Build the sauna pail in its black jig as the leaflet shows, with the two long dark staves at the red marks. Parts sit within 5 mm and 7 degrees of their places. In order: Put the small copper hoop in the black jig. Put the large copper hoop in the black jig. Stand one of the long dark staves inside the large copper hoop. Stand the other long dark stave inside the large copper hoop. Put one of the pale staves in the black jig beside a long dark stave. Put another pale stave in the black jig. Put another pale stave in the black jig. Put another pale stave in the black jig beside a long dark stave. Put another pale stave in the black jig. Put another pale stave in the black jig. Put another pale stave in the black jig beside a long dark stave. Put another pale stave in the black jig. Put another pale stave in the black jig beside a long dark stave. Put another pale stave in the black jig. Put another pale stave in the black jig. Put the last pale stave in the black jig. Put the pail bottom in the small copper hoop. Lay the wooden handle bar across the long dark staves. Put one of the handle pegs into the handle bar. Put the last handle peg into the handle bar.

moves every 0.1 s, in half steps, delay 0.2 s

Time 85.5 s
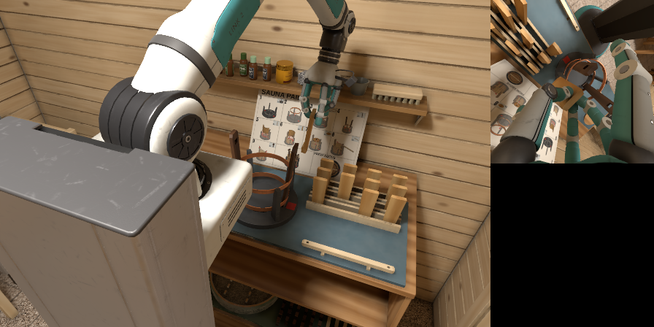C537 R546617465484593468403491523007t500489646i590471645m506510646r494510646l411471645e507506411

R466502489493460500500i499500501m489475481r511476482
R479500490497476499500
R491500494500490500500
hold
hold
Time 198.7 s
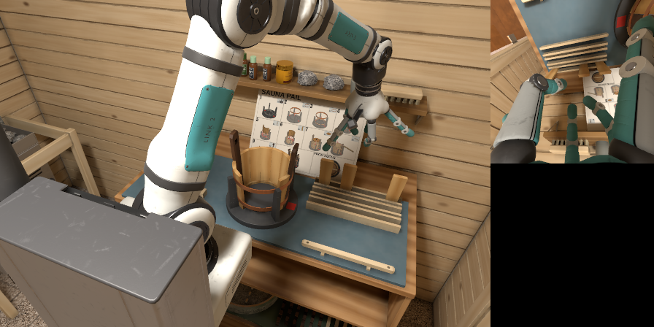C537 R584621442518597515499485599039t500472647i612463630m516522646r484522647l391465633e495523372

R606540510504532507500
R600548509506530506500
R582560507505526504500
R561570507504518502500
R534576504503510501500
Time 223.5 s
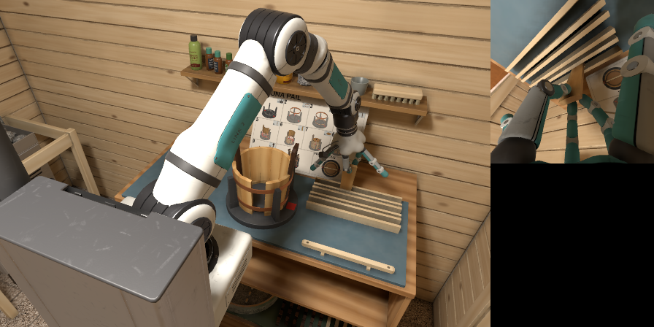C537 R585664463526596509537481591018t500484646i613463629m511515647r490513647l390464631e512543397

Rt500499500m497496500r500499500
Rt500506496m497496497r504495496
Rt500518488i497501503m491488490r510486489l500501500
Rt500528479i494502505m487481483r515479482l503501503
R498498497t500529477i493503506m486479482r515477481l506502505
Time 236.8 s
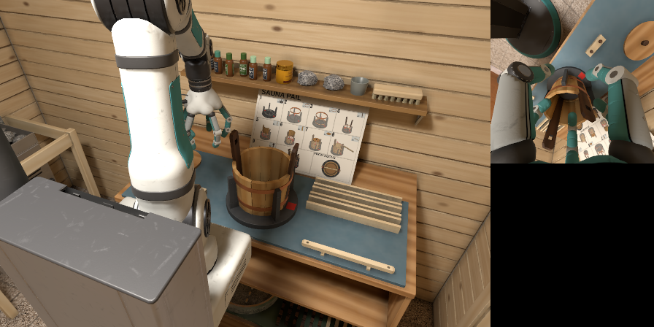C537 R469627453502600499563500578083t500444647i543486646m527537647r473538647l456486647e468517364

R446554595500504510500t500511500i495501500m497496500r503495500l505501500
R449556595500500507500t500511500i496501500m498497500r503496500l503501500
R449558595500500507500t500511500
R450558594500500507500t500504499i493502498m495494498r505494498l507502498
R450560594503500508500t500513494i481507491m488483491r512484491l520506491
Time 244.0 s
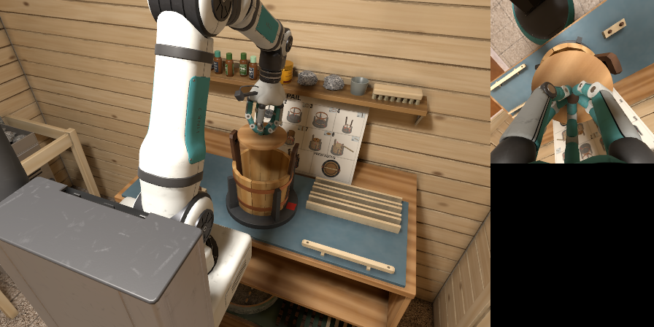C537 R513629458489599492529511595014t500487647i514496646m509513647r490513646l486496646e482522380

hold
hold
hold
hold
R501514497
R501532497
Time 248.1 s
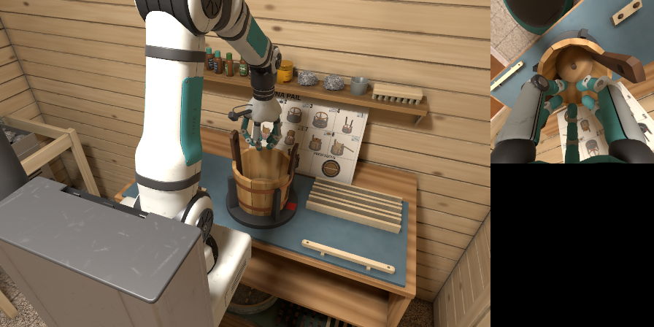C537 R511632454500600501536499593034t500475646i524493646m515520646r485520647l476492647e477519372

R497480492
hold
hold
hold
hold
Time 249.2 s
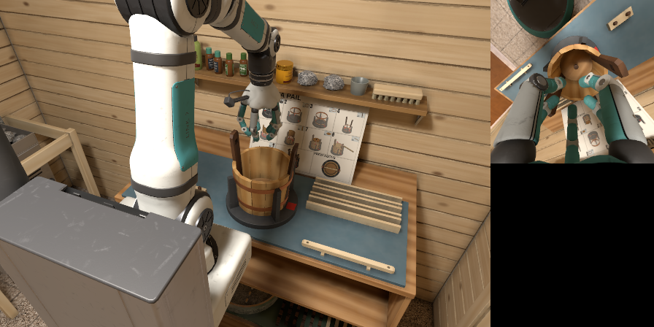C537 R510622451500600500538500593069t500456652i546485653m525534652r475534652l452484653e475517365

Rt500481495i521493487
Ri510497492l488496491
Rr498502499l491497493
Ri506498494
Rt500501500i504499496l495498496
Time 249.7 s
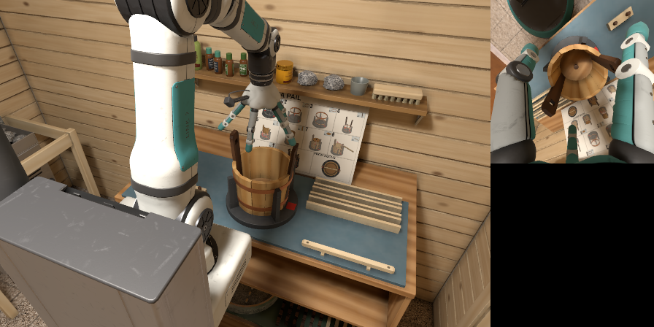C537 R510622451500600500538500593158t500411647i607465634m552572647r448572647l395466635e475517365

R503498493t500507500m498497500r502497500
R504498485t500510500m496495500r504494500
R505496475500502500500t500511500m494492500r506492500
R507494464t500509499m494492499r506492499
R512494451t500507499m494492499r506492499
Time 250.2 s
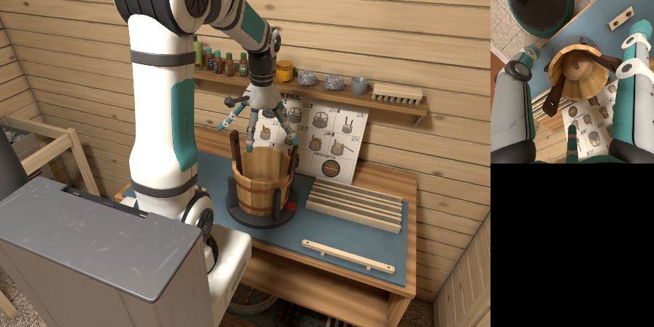C537 R510622450500600500538500593154t500417647i609465633m550569647r449570647l387463629e474517364

R517496440t500505500m494492500r506492500
R524500433t500505500m494492500r506491500
R532506430500502500500t500505500m493491500r507491500
R542514430t500506500m493491500r507490500
R550520435t500507500m493491500r507491500
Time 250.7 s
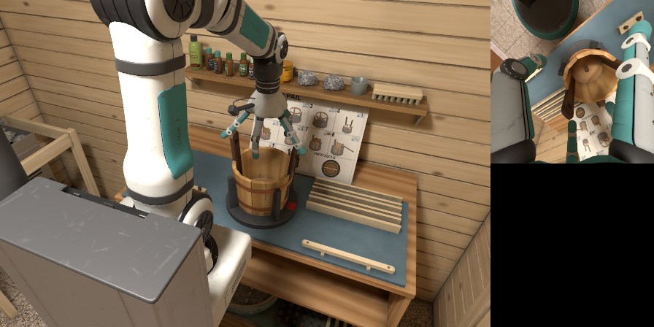C537 R515622434500600500539500592122t500429647i609465633m540555647r460555647l387463629e470515353

R556526443t500508500m493491500r507491500
R560530452t500508500m493490500r507490500
R563534457t500508500m493490500r507490500
R565536461t500508500m493490500r507490500
R565536463t500509500m493490500r507491500
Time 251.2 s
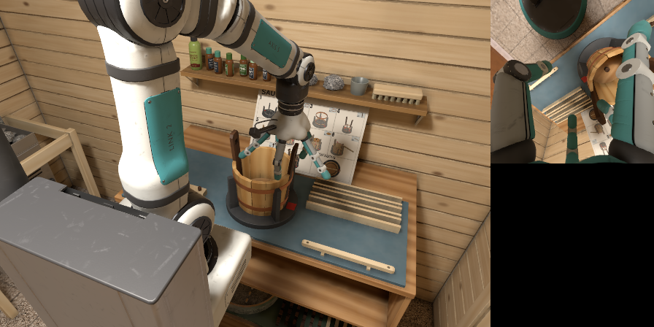C537 R529629419499600500539500592092t500440647i609465633m530542647r470541647l387463629e472516353

R565536463t500510500m493490500r507490500
R564538462t500511500m497496500r503496500
R564538462t500511500m497496500r503496500
R565538463t500511500m498497500r502497500
R565536463m500499500r500499500
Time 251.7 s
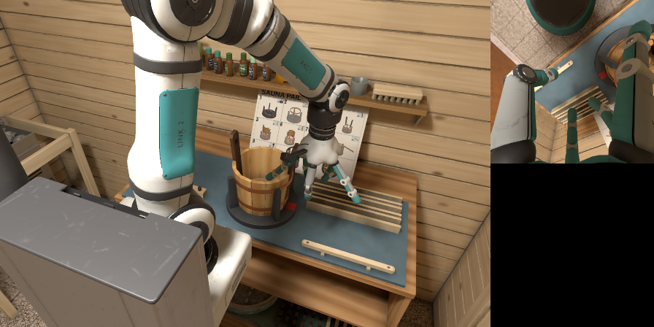C537 R545638410499600500539500592064t500453647i609465633m521530647r479529647l387463629e480517359

R562538463t500508497i503499497m494492497r505492497l501501501
R557540466t500501500i504499496m499499500r501499500l500501500
R550546474t500501500
R541550479t500510497i502499498m496494497r504495497l502500502
R532552486t500500501i504498496m501501501r499501501l500499499
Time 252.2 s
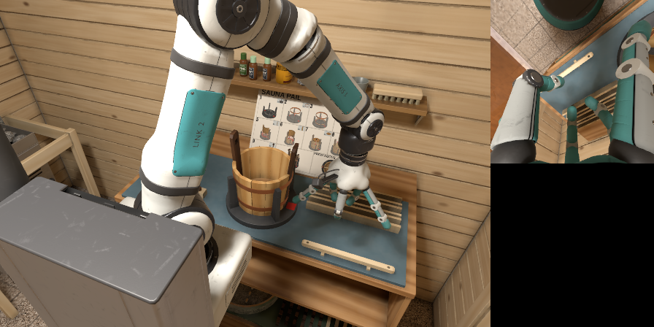C537 R563650399499600500540500592048t500466646i609465633m518525646r482525646l388464630e497522364

R522554493t500501500m499499500r501499500
R515556497t500496502m503504502r497504502
R510554500i504499496l496499496
R506548501l496499496
R504544502
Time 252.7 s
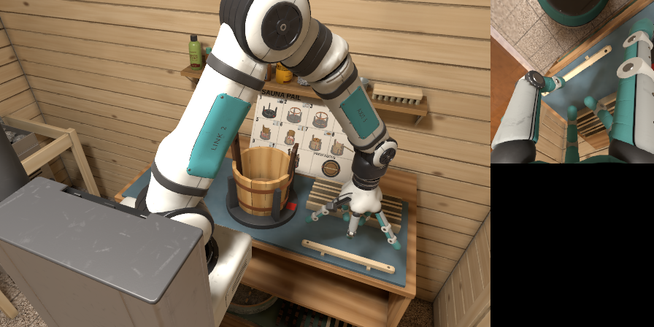C537 R570664397499600500539500592045t500468646i610464632m517524646r482524646l391464632e507527368

R503534501l496499496
R503522501l496499496
R502512499
hold
hold
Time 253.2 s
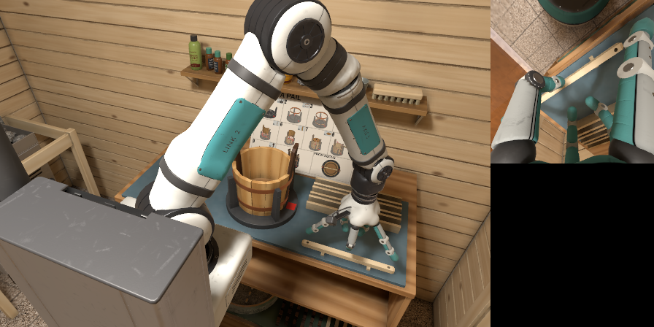C537 R572675398500600500539500592049t500467646i610464631m519526647r481526647l390464632e515532371

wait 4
R497498499
hold
R497500499
hold
hold
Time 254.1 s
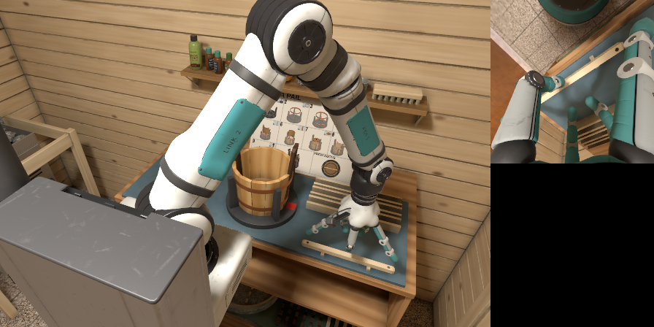C537 R572676398500600500540500592049t500467646i610464631m519526647r481526647l390464631e515532372

R499500498i502499498m500499500l498499498
R497512499t500503500m498497500r502497500
R497528499t500504500m497496500r503496500
R497546499500498500500t500504500m497496500
R497558499t500501500m499499500r501499500
R497554499t500505498i501500499m497496498r503497498l499500499
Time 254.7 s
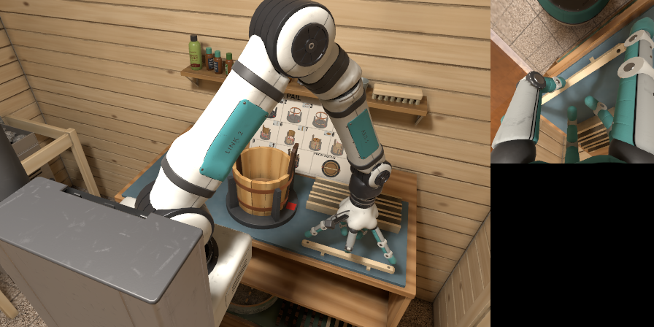C537 R571680398500600500539500592043t500470646i611464631m517523647r482524647l390464631e519535373

R497540499t500501500i502500498m499499500r501499500l498499498
R496530498t500501499m499498499r501498499
R496526498t500505498i500500499m496495498r503495498l499500499
R498514497t500512495i497501502m493491495r507491495l503501503
Rt500513495i495501504m493490495r507491496l506502505
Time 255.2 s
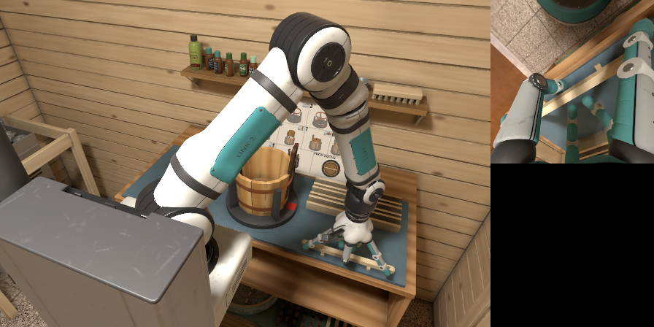C537 R571692398500600500539500592037t500473646i610464632m515521646r484522646l390464631e525541376

Rt500494503i506498495m503505502r497504502l497499497
Rt500490505i510497491m506508504r495507504
Rt500492504i504499496m504506503r497504503l497499497
Rt500505501i503499497m498497500r502497500l497499497
Rt500505501i503499497m498497500r502497500l497499497
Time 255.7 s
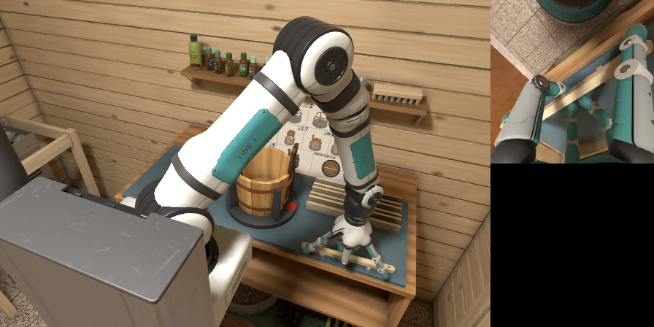C537 R571694398500600500539500592030t500476645i608465633m513518645r487519645l390464632e526542377

Rt500505501i503499497m498497500r502497500l497499497
Rt500506500i503499497m498497500r502497500l498499498
Rt500506500i503499497m498497500r502497500
Rt500506500i503499497m499498501r501498501l499500499
Rt500506500i503499497l499500499
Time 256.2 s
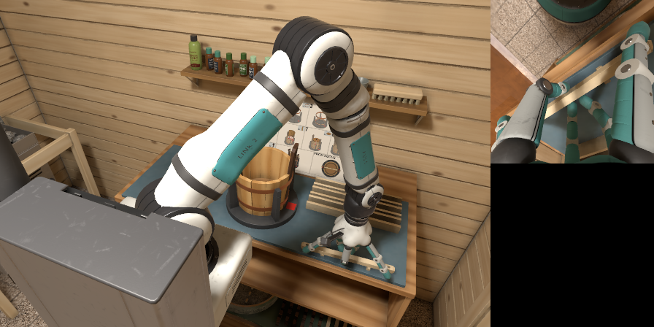C537 R571694398500600500539500592024t500481647i607465634m512516646r488516646l387463628e526542377

Rt500507499
Rt500507498i503499497
Rt500507499i503499497r501497500
Rt500507498m500498499r501496499
Rt500508498i503499497m500497499r501494498l501500500
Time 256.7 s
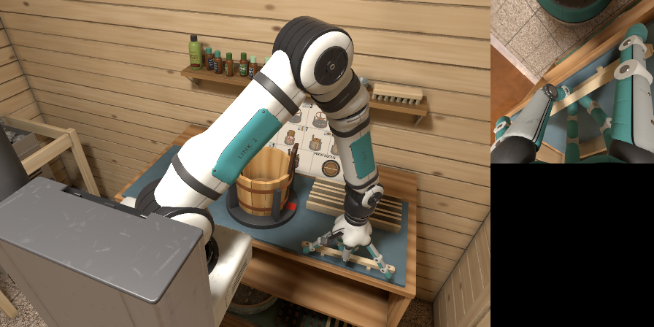C537 R571694398500600500539500592018t500487648i606466635m511516647r489516647l385463627e526542377

Rt500512494i503499497m500495498r501493497
hold
R499486498
R498468497t500506495i503499497m500498499r500497498l500501500
R495448496t500507495m500496499
R491434497t500508495i503499497m500494498r499495498
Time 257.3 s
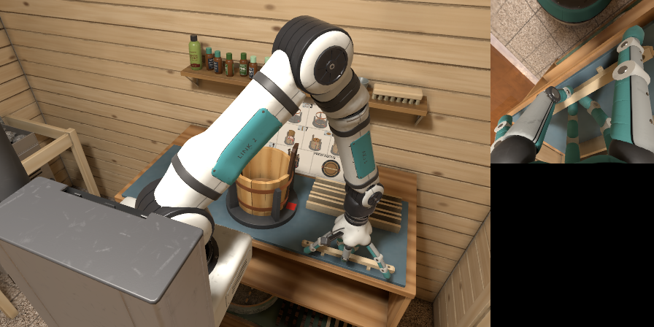C537 R571693398500600500539500592018t500490649i604466637m511517647r489517648l388463629e525542376

R475422502t500512492i503499497m500491497r500492497
R455412511500502500500t500515491m500490496r500490496l499499499
R435406522502504499500i503499498
R419404531502504499500
R413406535500504500500
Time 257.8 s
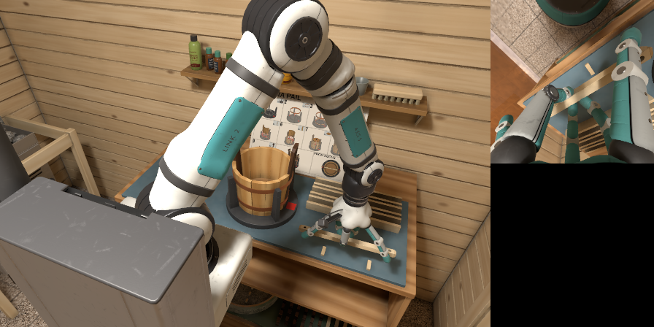C537 R564672399500600500540500592018t500490647i602467638m511517647r489517647l389464630e506526370

R410408539501506502500
R410416549503506501500
R408426560503508501500
R407438570501508502500
R411448579503508501500
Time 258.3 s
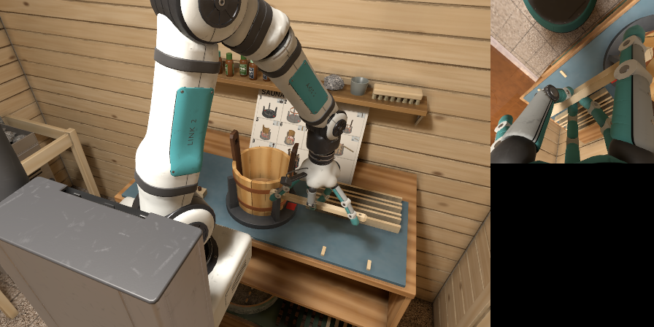C537 R540648411502600502544497590018t500490647i605466636m511517647r489517647l389464629e479517360

R421458587504510502500
R434468591504510502500
R466490588503510501500
R494510581503508501500
R508518562
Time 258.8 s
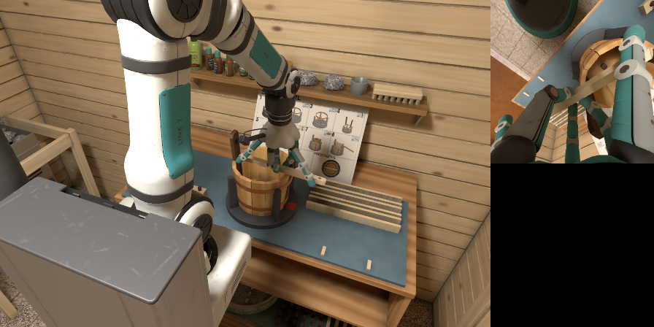C537 R519636434503600503552495585018t500490647i605466636m511517647r489517647l389464629e475516361

R509516542
R506508520
R501502504
hold
hold
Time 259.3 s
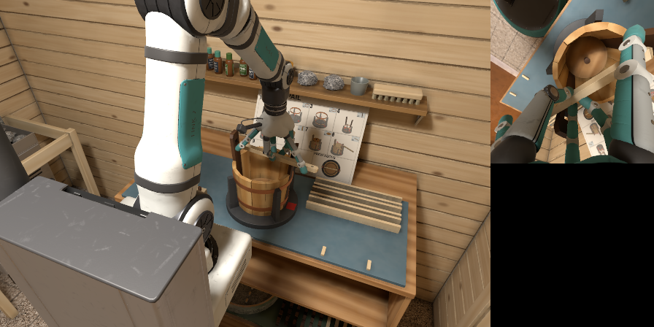C537 R521640446503600503555495584018t500490647i605466636m511517647r489517647l389464629e479519370

hold
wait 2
R502498496
hold
R502498496
hold
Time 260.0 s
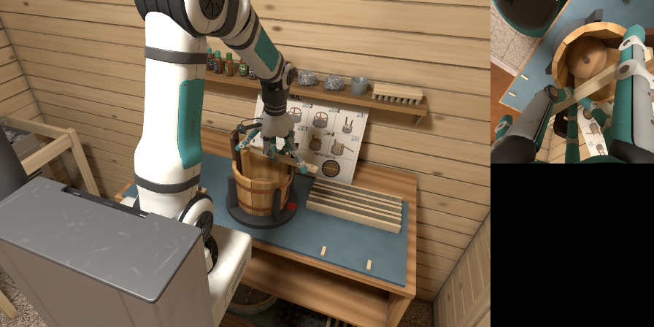C537 R521640446503600504554495584018t500490647i605466636m511517647r489517647l389464629e479519370

hold
R498498504503502501500
R492498510
R490498510503500501500
R488498508
R487498506
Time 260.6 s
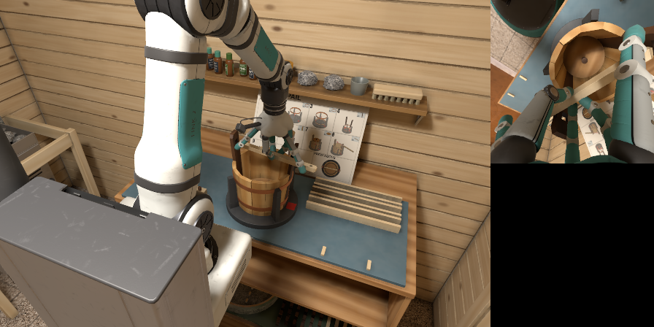C537 R519640448503600505555494583018t500490647i605466636m511517647r489517647l389464629e479519371

R487498506
R489498505
R491498504
hold
hold
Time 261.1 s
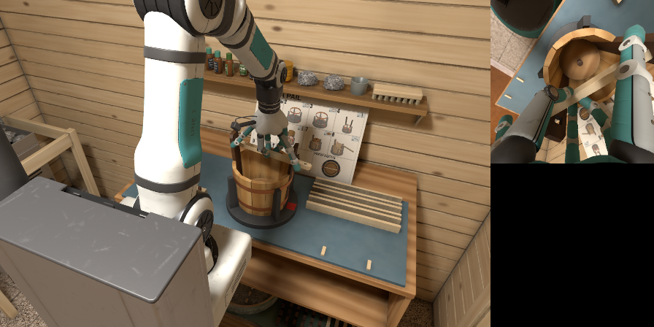C537 R516640450503600506555494583018t500490647i605466636m511517647r489517647l389464629e478519371

hold
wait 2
R489498502
R480498509
R470498516
R463498520
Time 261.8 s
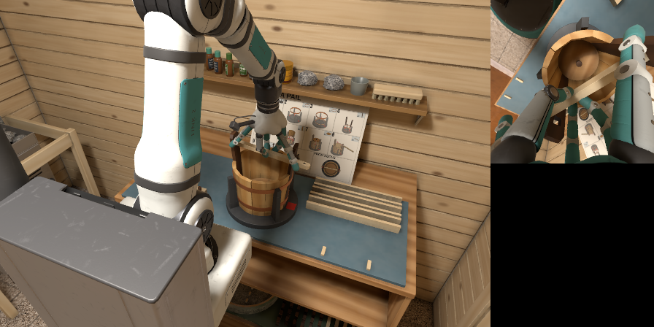C537 R514640451503600506555494583018t500490647i605466636m511517647r489517647l389464629e478519372

R461498521
R461498521
R464498522
R469498521501496502500
R481498515501488502500
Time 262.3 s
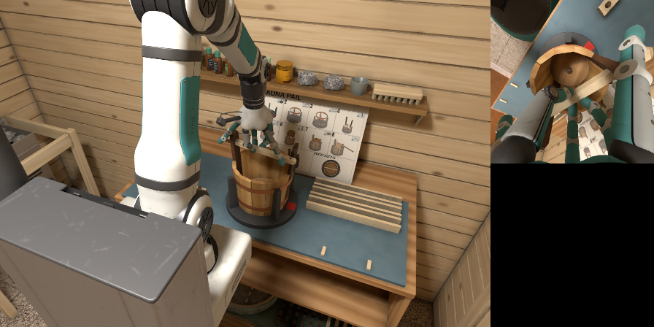C537 R504640457503600506555494583018t500490647i605466636m511517647r489517647l389464629e476519374

R494498509500480500500
R502498506500478500500
R503498505501482502500
R504498502501490502500
hold
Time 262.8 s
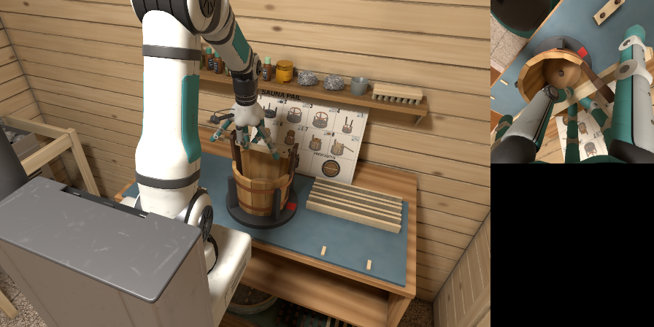C537 R501640461502600506543494590018t500490647i605466636m511517647r489517647l389464629e476520377

hold
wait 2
R506498494
R512498492500498500500
R513498491
R513498491
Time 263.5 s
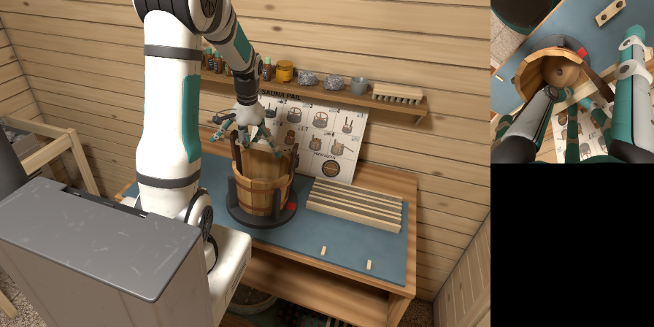C537 R501640462501600506540494591018t500490647i605466636m511517647r489517647l389464629e476520377

R513498491
R513498494
hold
R502498496
hold
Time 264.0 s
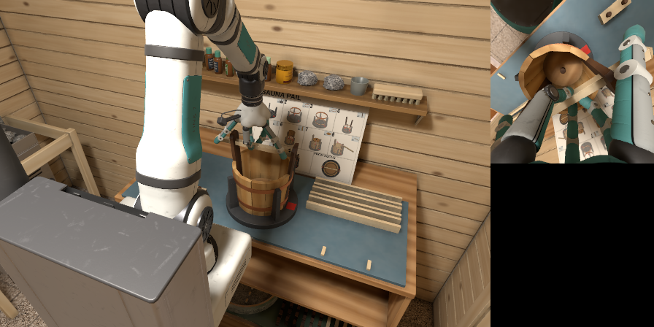C537 R505640460501600506539494592018t500490647i605466636m511517647r489517647l389464629e477520376

hold
hold
R508498494
R518498490
R524498489
R525496488
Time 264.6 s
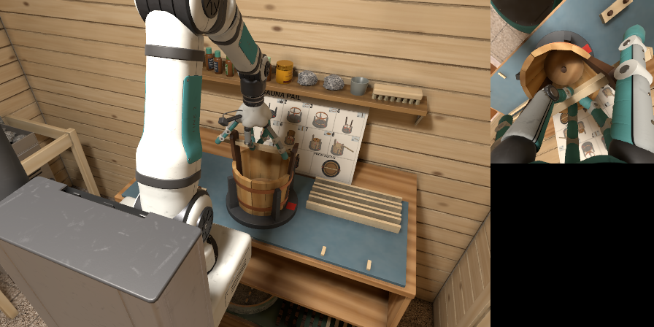C537 R506640460501600506539494592018t500490647i605466636m511517647r489517647l389464629e477520376

R523496487
R519498489
hold
R505498497
R501498497
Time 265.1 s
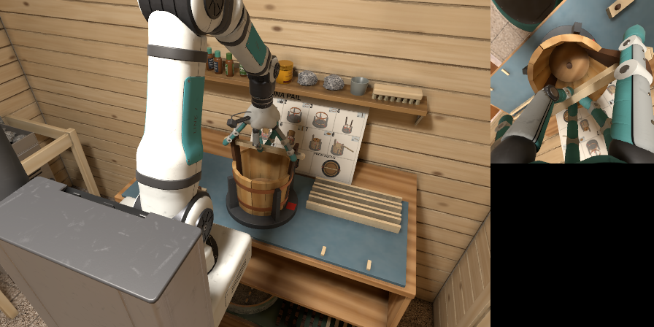C537 R512640457501600506539494592018t500490647i605466636m511517647r489517647l389464629e479520375

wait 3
Rt500502500i502499499m500499500r500499500
R501500497t500499500i501500500m500499500r500499500
Rm501500500r500501500
R501498497t500500499i499500501m501500500r499501500
R501494497t500500499i499500501m501501500
